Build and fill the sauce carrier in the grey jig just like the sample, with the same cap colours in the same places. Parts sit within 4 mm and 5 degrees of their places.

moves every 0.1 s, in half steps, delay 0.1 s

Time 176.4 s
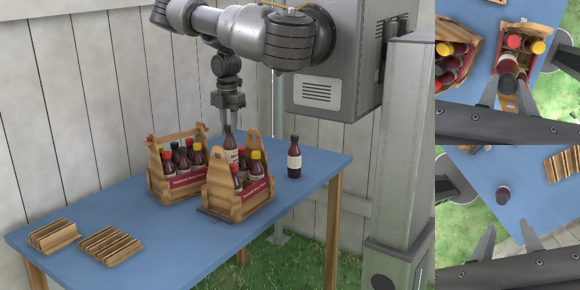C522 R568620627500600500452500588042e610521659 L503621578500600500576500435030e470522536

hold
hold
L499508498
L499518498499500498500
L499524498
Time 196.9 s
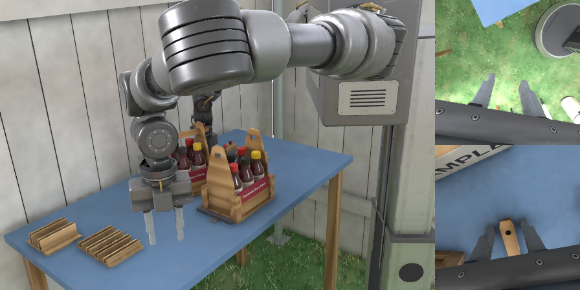C522 R477687657500600500565500576045e518574634 L469620424500600500597500522042e496522378

R500500500501500502460
R500500500501500502460
R500498500500500500460
R500498500500500500468
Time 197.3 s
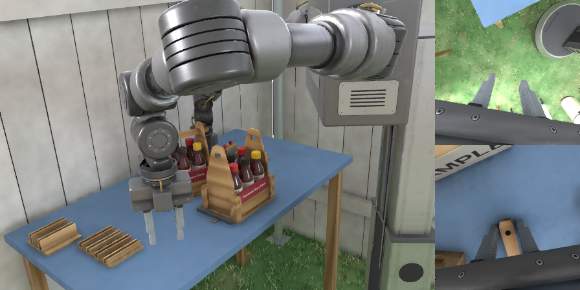C522 R477687657500600500565500576025e518574635 L469620424500600500597500522042e496522378

hold
hold
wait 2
R500482500
R500460497499498498500
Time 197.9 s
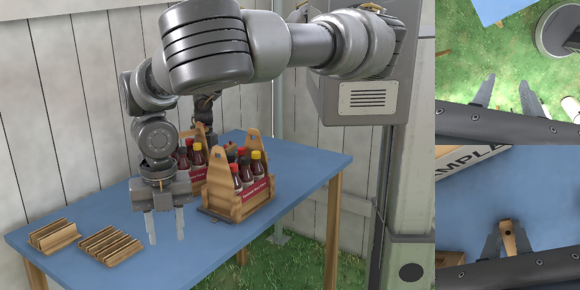C522 R477687657500600500565500576021e518573636 L469620424500600500597500522042e496522378

R499426488499496498500
R498400477500492500500
R494380465500490500500
R494376457497488500500
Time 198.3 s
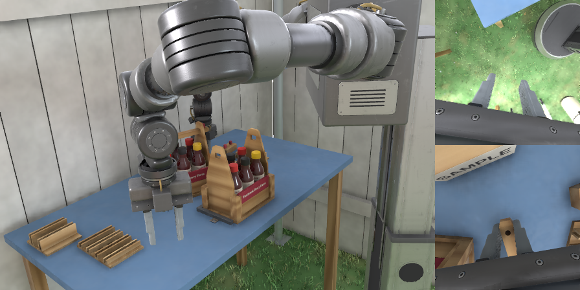C522 R477671654499600501562500578021e523557646 L469620424501600500597500522042e496522378

R492374454497486500500
R492376454499486498500e513424522
R490376451499486498500e505426514
R492378447500484497500e500434507
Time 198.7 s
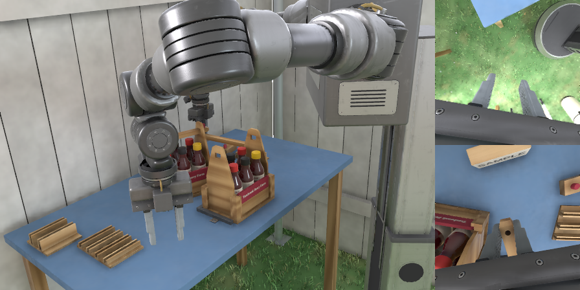C522 R475646645499600500555500584021e527541652 L469620424500600500597500522042e496522378

R491382440500482497500e496436501
R488392432499480498500
R484422408499474498500
R480458386500466500500
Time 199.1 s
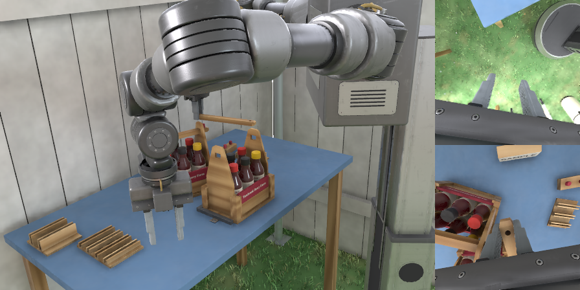C522 R473623632499600500543500590021e525530651 L469620424500600500597500522042e496522378

R477484371500462500500e430472447
R475494368499460498500e424474439
R476498367499460498500e424484431
R479500370499462498500e427498429
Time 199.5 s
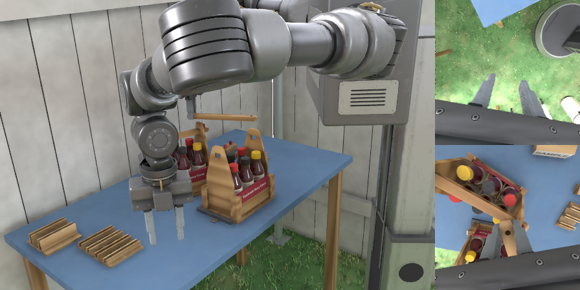C522 R469620607499600500518500598021e511526639 L469620424500600500597500522042e496522378

R479498370500462500500e428494419
R479500370500460500500
R479502370500460500500
R476498367499460498500
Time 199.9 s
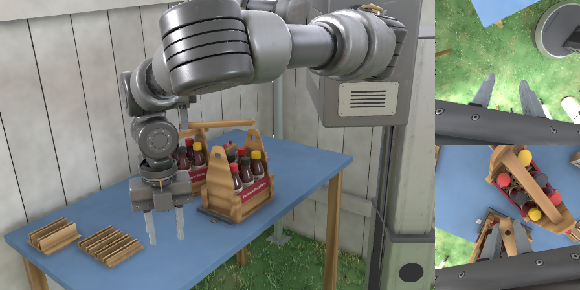C522 R464620580499600501490499600021e497526621 L469620424500600500597500522042e496522378

R478498369499462498500
R479500370498460501500
R479500370498460501500
R479500370500462500500e464496383
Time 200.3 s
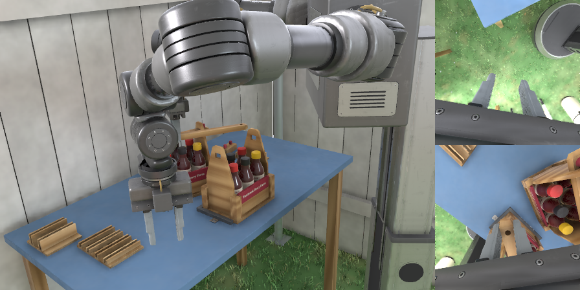C522 R460620554499600500463500593021e486526600 L469620424500600500597500522042e496522378

R479498370500462500500e471494376
R479498370500460500500e480496372
R480500375500462500500e490498375
R480500382498464501500
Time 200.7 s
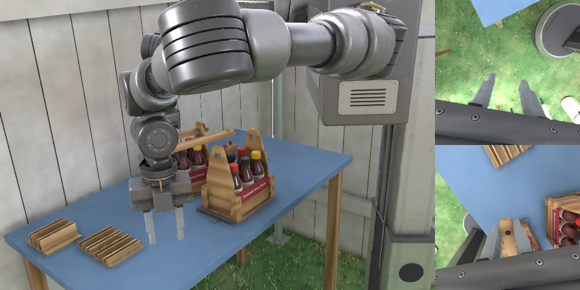C522 R456620527500600500439500579021e482526573 L469620424500600500597500522042e496522378

R484504406498472501500
R489514429498478501500
R493526459501488502500
R495538479501494502500e501538470
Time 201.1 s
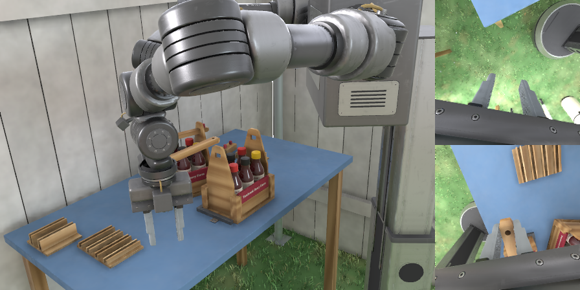C522 R453622509500600499425500566021e483528556 L469620424500600500597500522042e496522378

R498548494500498500500e498544487
R500552500
R501544502
R502534499
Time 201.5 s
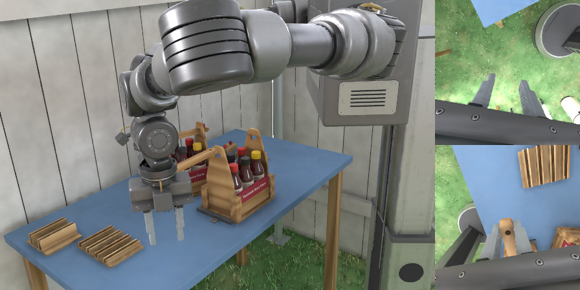C522 R452631508500600499424500565021e483537554 L469620424500600500597500522042e496522378

R502518499
hold
hold
hold
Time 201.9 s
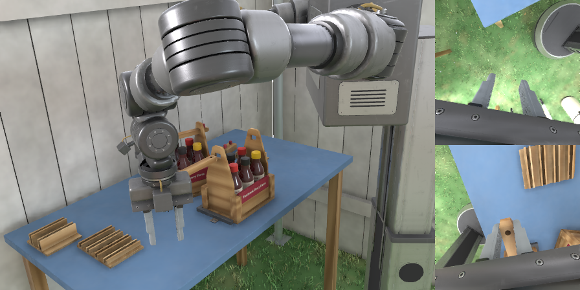C522 R452635507500600499424500565021e483538553 L469620424500600500597500522042e496522378

hold
R505498511
R513498518
R515498521
R517498520
